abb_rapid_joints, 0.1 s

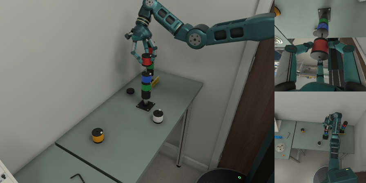R joints 27 62 58 42 -108 149, 587 -154 284, -25 27 -93, -86 -50 8, 46, tips 0 -31 152, 28 16 152, -27 15 152. Torso joints 761. Camera 515 754 718, 11 -82 -56, -99 -13 -1
MoveAbsJ [26.5,62.0,57.6,41.7,-107.6,148.9], vmax, fine, tool0;
g_MoveTo 45.7;
Set_thumb [0.0,-30.7,152.2];
Set_index [27.6,15.9,152.2];
Set_middle [-26.8,15.4,151.9];
Set_torso [760.8];

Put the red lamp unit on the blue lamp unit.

MoveAbsJ [26.5,60.5,56.7,41.2,-105.8,147.2], vmax, fine, tool0;
g_MoveTo 31.1;
Set_thumb [0.0,-17.6,147.8];
Set_index [11.6,3.9,144.4];
Set_middle [-11.7,6.4,145.9];
